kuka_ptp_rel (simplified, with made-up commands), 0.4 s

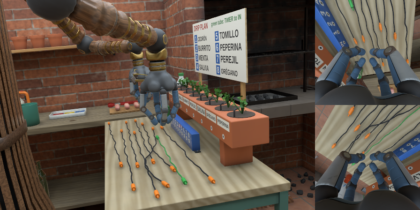R joints 64 65 -113 107 59 -78 49, 568 -290 176, -1 0 -100, 100 5 -1, 26, tips 0 -23 179, 23 0 178, 0 22 179, -22 0 178. L joints 62 52 -107 109 46 -86 81, 568 205 170, 6 -2 -100, -89 -45 -5, 26, tips 0 23 179, 22 0 179, 0 -22 179, -22 0 179. Torso joints 644. Base. Camera 402 -1271 434, 15 97 -20, 98 -17 -9

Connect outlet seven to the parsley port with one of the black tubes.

R: PTP_REL {A1 0.19, A2 -3.59, A3 4.13, A4 -9.80, A5 -0.19, A6 0.50, A7 9.10}
R: GRIP(25.4)
L: PTP_REL {A1 -7.01, A2 -5.60, A3 4.22, A4 -7.19, A5 -6.84, A6 1.16, A7 13.03}
